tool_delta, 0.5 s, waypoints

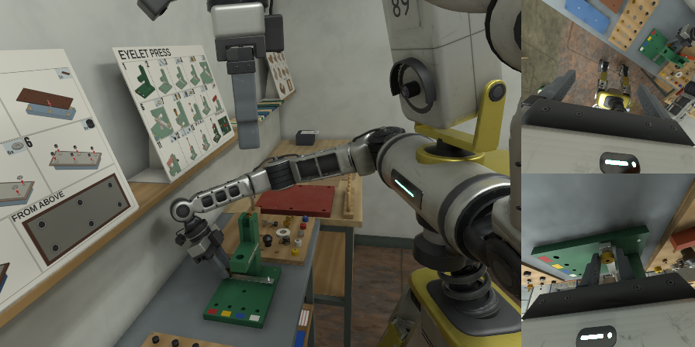R -138 562 759, 49 87 -12, 23 1 97, 28. L -21 81 383, 0 100 0, -4 0 100, 110. Base. Camera 1429, -3 35 94, 100 8 0

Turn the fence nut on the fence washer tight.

R488496507493500491499 L500500500 B500500500
